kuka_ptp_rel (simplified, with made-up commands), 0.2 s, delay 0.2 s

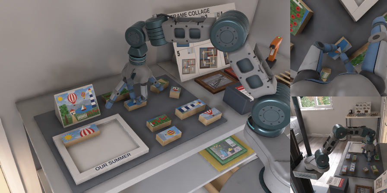R joints 22 -53 33 78 0 69 32, 602 178 41, 0 0 -100, 100 -1 0, 20, tips 0 -20 156, 116 0 144, 0 19 156, -117 0 144. Torso joints 512. Camera -99 644 655, 66 -48 -58, -56 -83 5

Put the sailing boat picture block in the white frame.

PTP_REL {A1 -0.41, A2 0.22, A3 -1.04, A4 -0.38, A5 0.03, A6 1.40, A7 0.16}
GRIP(5.1)
SET_index({index_x -3.9, index_y 0.0, index_z 2.3})
SET_ring({ring_x 3.1, ring_y 0.0, ring_z 1.8})
